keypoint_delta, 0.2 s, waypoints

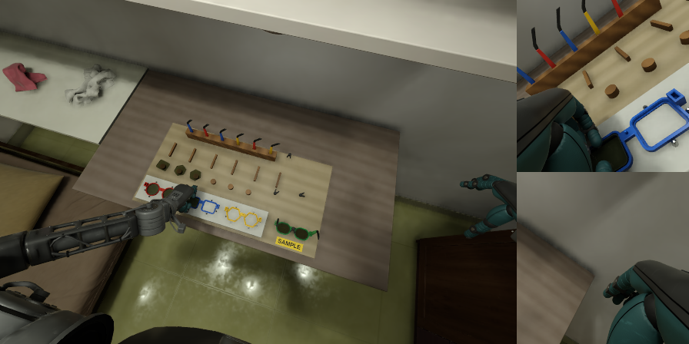R 476 480 99, 0 100 0, 30 0 96, 96, tips 15 -12 123, 21 106 124, 4 106 125, -13 107 122. L -253 799 191, 0 100 1, -31 1 -95, 8, tips 17 -30 106, 18 -64 107, 6 -43 74, -10 -40 66. Base. Head 17 69. Camera 822, 0 93 36, 100 0 0

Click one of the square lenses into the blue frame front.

R500500499t500500500 L499509496501500504499500496t500500501i500500501m500500500r500500500 B500500500
